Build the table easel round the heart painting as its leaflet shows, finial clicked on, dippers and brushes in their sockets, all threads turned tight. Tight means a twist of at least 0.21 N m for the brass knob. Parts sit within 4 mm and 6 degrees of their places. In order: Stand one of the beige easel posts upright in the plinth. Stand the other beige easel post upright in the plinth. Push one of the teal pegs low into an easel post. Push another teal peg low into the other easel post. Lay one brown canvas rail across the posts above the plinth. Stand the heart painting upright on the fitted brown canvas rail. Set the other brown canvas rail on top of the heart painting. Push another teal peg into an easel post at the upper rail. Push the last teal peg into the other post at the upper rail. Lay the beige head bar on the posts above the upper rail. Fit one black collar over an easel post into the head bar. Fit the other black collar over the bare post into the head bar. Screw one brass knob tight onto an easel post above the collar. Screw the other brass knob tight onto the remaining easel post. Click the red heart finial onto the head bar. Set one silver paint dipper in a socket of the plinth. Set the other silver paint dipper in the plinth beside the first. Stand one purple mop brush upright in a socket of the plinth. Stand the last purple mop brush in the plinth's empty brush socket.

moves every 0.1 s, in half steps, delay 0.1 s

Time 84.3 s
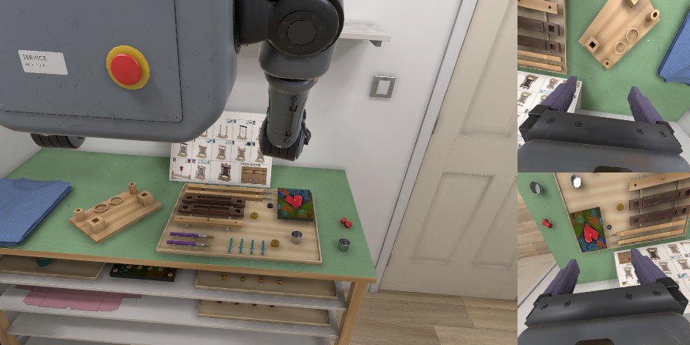C532 R529626511500600500400500506094e518584422 L394634517500600500400500506094e393586427

hold
L499498502
L489490507505498504500
L474476515511498509500
L461462522516496516500
L453448528525496520500
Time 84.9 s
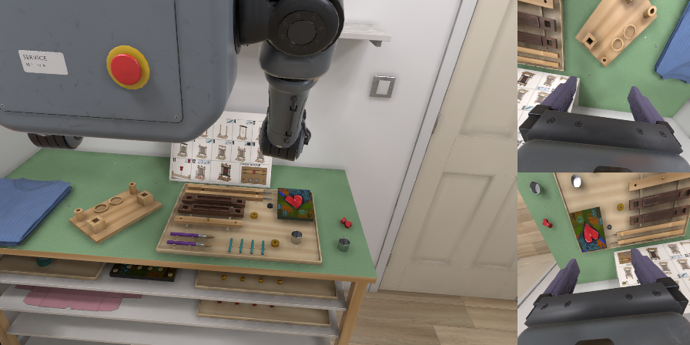C532 R529626511500600500400500506094e518584422 L391632519497600504400496505094e391586427

L452434530529496524500
L459422528534498525500
L468414526538504526500
L482420522538518529500
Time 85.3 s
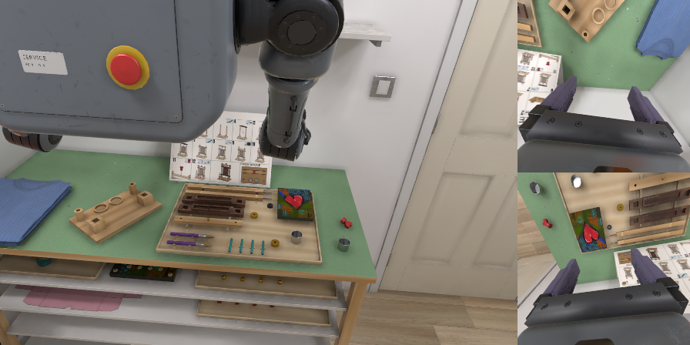C532 R529626511500600500400500506094e518584422 L381617526479594525402478499094e379586425

L496434520535542537500
L513450519528564544500
L533470507521574546500
L550492487514580543500e413466470
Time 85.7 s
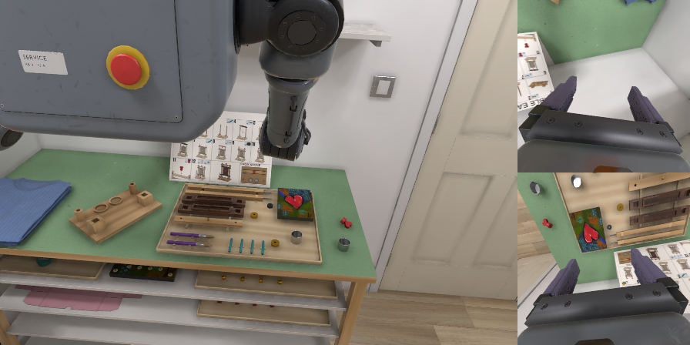C532 R529626511500600500400500506094e518584422 L380602530468576557415450518094e359582420

L559512463505580538500e418462468
L561530442499578536500e425458469
L560546425493574530500e433456468
L552554413487566525500e443458471
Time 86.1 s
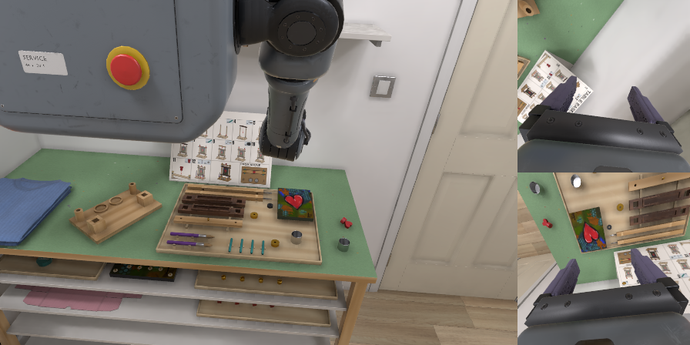C532 R529626511500600500400500506094e518584423 L393604522487565575458428555094e340573414

L541554410485558521500e452460476
L529550412486548517500e460464480
L519542424485538511500e467470483
L510530444489528507500e479478488
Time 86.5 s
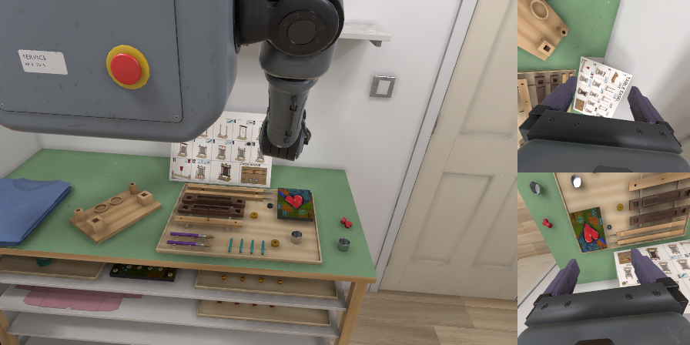C532 R529626510500600500400500506094e518584422 L402615503508571569499430572094e329564408

L507518467493516505500e487486494
L503508484496506502500e496494499
hold
L499500502
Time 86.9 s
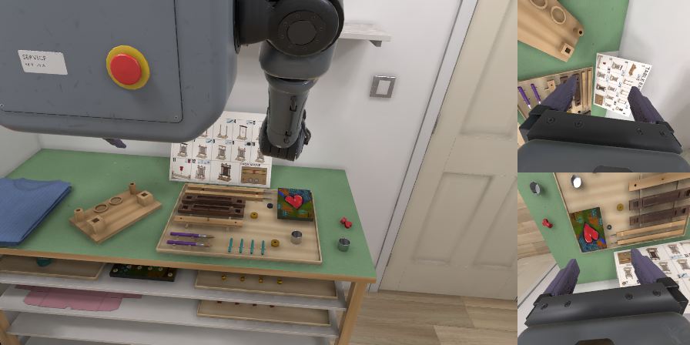C532 R529626511500600500400500506094e518584422 L404620494515576564512435575094e326561406

hold
hold
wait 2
R507496504503502497500
R519490511509504492500
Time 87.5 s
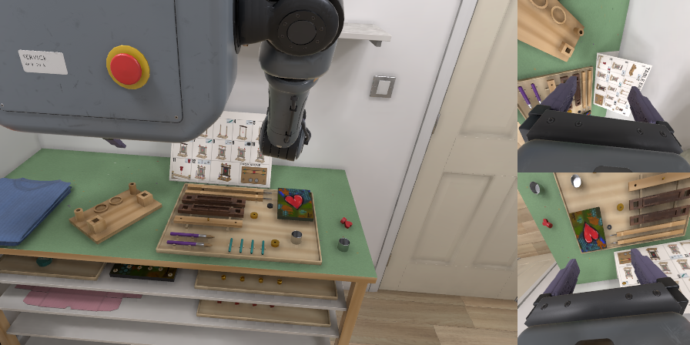C532 R529626511500600500400500506094e518584422 L404620494515576563511435575094e326561406

R533484517516504487500
R542476522521506481500
R548466527526506478500
R545458530533504476500
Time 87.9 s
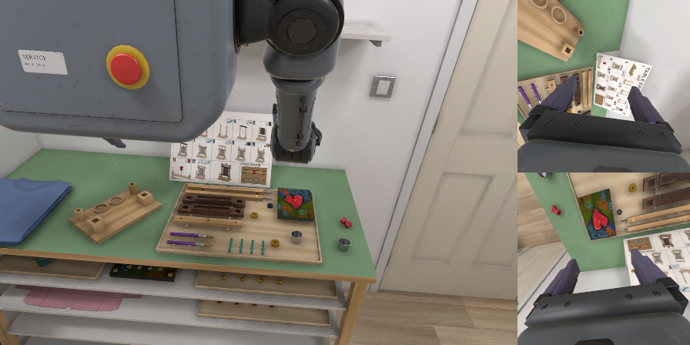C532 R537621515513598513401511511094e524585420 L404620494515576563511435575094e326561406

R535452529538502477500
R522450526541496479500
R505452519541490482500e582492464
R487458510538486485500e588482466
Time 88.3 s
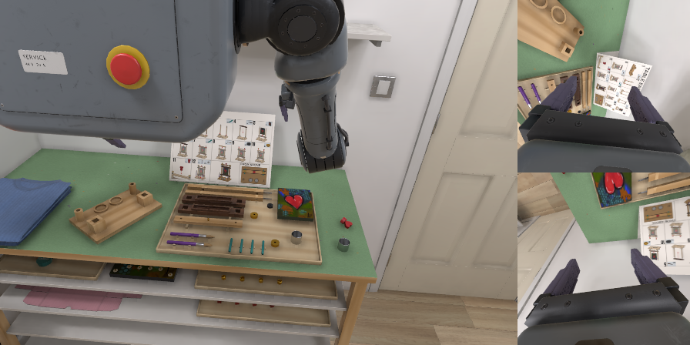C532 R543611521529587541404524516094e539586414 L404620494515576563511435575094e326561406

R475466502536482491500e589476465
R462478489529478496500e586470465
R454494474523476501500e581464466
R448510459516474506500e576460465
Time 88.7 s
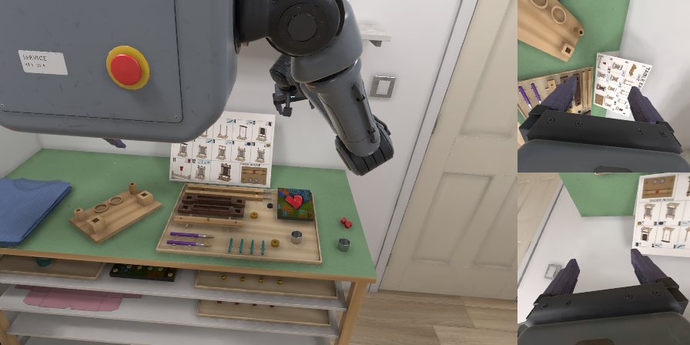C532 R537604520526571565404527509094e558580406 L404620494515576563511435575094e326561406

R446524442508474509500e571456465
R451534431501476511500e562454466
R457540423495478512500e555454468
R464542421491480514500e547458472
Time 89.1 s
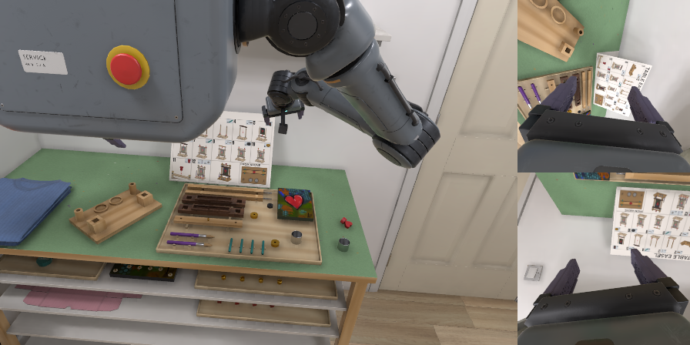C532 R525610506509569572403521492094e574571398 L404619494515576563511435575094e326561406

R472538424490484512500e539462475
R478532432490488509500e531466482
R485526446491492508500e521474487
R493518465493494505500e513484490
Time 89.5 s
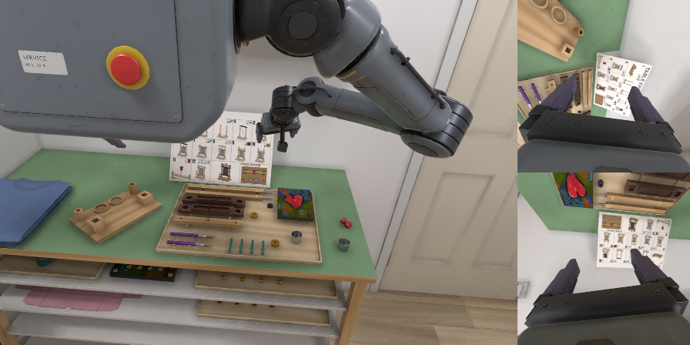C532 R519618490495574567403512480094e584562393 L404620494515576563511435575094e326561406

R497508485e505492497
R498502496
R500500500499500502500
hold
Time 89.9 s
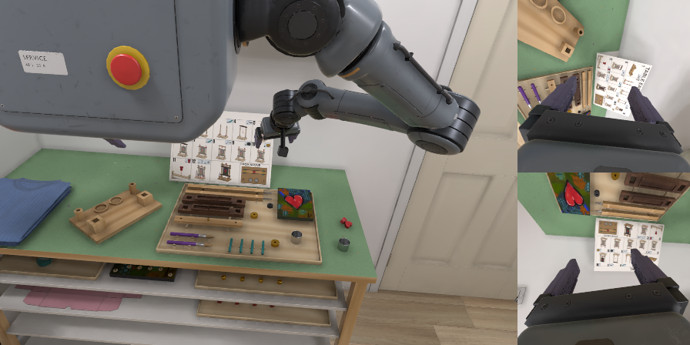C532 R518620487493576565403510478094e585560391 L404620494515576563511435575094e326561406

hold
B501499501
B506494502
B513487505
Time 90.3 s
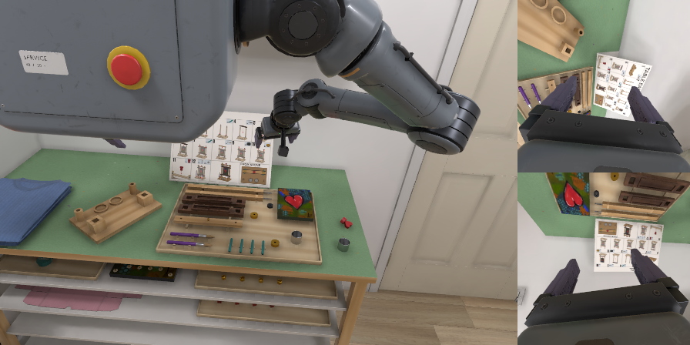C532 R519620487492576565403509478094e586560392 L404620494515576563511435575094e326561406

B521479508
B527473510
B533467512
B538463514
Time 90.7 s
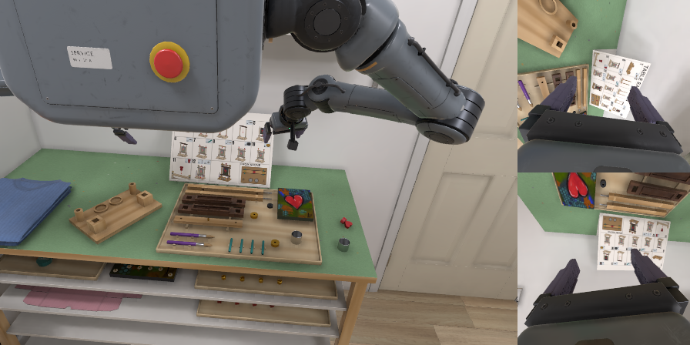C532 R526620498491576565403509476094e594560402 L411620502513576564509435575094e334561412

B542459515
B545456516
B546455517
B547454518
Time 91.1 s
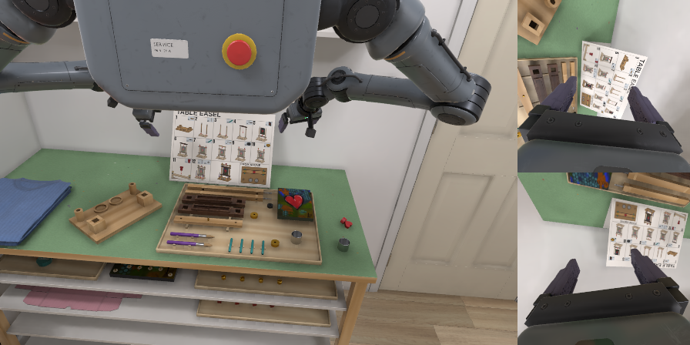C532 R540620520488576564405509471094e611560426 L425620518510576564506435576094e351561423

B546455517
B544457516
B541460515
B538463514
